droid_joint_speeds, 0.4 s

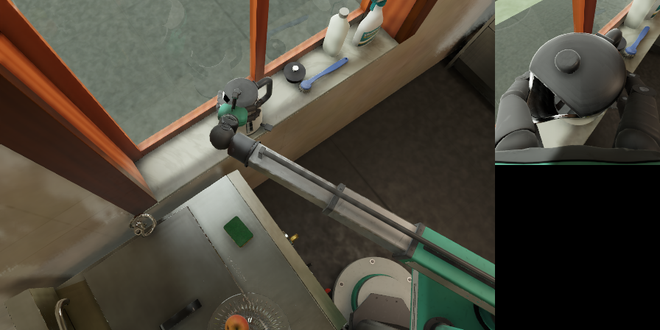R joints -69 197 228 -50 -76 169, 567 834 189, 78 -5 -62, -6 -100 0, 124, tips 19 -71 147, 18 69 147, -18 68 148, -18 -69 147. Torso joints 812. Camera 11 700 1294, 29 6 -95, 17 -98 -1

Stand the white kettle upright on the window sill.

[0.00, 0.000, 0.000, 0.00, 0.00, 0.00, 0.00, -0.002, -0.046, -0.029, 0.000, 0.046, -0.024, 0.000, 0.041, -0.021, 0.000, -0.039, -0.021, 0.002]
